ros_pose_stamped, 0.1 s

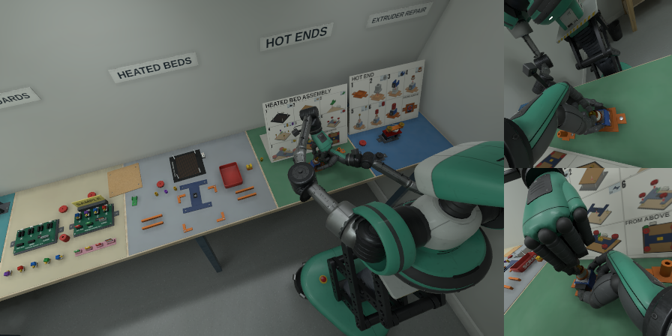R 495 99 34, 0 86 -52, 100 0 1, 21, tips 15 22 124, 17 71 125, 6 45 63, -10 43 56, -22 42 51. L 499 103 84, 0 -1 -100, 92 40 0, 2, tips 17 -34 124, 16 -57 125, 6 -45 63, -10 -42 56, -22 -41 51. Base. Camera -86 590 1061, 54 -15 -83, -31 -95 -3
right_pose: {position: {x: 0.4949, y: 0.0986, z: 0.0335}, orientation: {x: -0.615, y: -0.617, z: -0.349, w: 0.345}}
right_gripper: {position: 0.0211}
right_thumb: {thumb_x: 0.0150, thumb_y: 0.0216, thumb_z: 0.1241}
right_index: {index_x: 0.0171, index_y: 0.0707, index_z: 0.1252}
right_middle: {middle_x: 0.0064, middle_y: 0.0447, middle_z: 0.0625}
right_ring: {ring_x: -0.0099, ring_y: 0.0429, ring_z: 0.0561}
right_little: {little_x: -0.0219, little_y: 0.0423, little_z: 0.0509}
left_pose: {position: {x: 0.4993, y: 0.1028, z: 0.0838}, orientation: {x: 0.549, y: 0.836, z: -0.004, w: 0.003}}
left_gripper: {position: 0.0019}
left_thumb: {thumb_x: 0.0169, thumb_y: -0.0343, thumb_z: 0.1240}
left_index: {index_x: 0.0158, index_y: -0.0573, index_z: 0.1255}
left_middle: {middle_x: 0.0063, middle_y: -0.0452, middle_z: 0.0626}
left_ring: {ring_x: -0.0103, ring_y: -0.0417, ring_z: 0.0565}
left_little: {little_x: -0.0218, little_y: -0.0414, little_z: 0.0511}
base: {forward: 0.0000, left: 0.0000, turn_left: 0.000}

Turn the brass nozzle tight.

right_pose: {position: {x: 0.4951, y: 0.0982, z: 0.0285}, orientation: {x: -0.617, y: -0.618, z: -0.346, w: 0.343}}
right_gripper: {position: 0.0058}
right_thumb: {thumb_x: 0.0129, thumb_y: 0.0555, thumb_z: 0.1121}
right_index: {index_x: 0.0203, index_y: 0.0360, index_z: 0.1114}
right_middle: {middle_x: 0.0064, middle_y: 0.0448, middle_z: 0.0624}
right_ring: {ring_x: -0.0100, ring_y: 0.0431, ring_z: 0.0560}
right_little: {little_x: -0.0214, little_y: 0.0415, little_z: 0.0516}
left_pose: {position: {x: 0.5002, y: 0.1037, z: 0.0834}, orientation: {x: 0.578, y: 0.816, z: 0.001, w: 0.000}}
left_gripper: {position: 0.0017}
left_thumb: {thumb_x: 0.0159, thumb_y: -0.0333, thumb_z: 0.1240}
left_index: {index_x: 0.0158, index_y: -0.0582, index_z: 0.1255}
left_middle: {middle_x: 0.0063, middle_y: -0.0450, middle_z: 0.0637}
left_ring: {ring_x: -0.0104, ring_y: -0.0416, ring_z: 0.0569}
left_little: {little_x: -0.0212, little_y: -0.0410, little_z: 0.0516}
base: {forward: 0.0001, left: 0.0000, turn_left: 0.000}
